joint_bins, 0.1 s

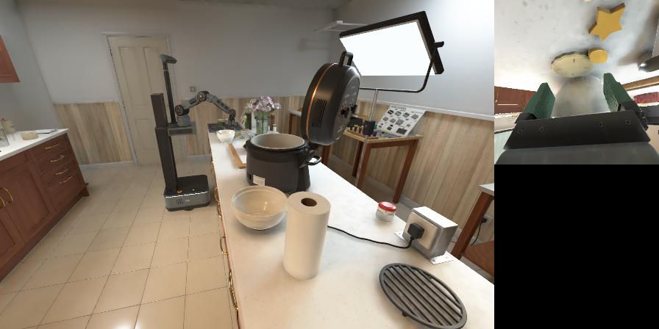R joints 34 56 67 -38 59 -74, 491 -416 51, -25 -47 -85, 87 -49 1, 82. Torso joints 568. Base. Camera 204 -2320 545, 21 89 -40, 97 -24 -1

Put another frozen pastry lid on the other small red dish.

128 130 127 126 129 131 223 128 128 128 128
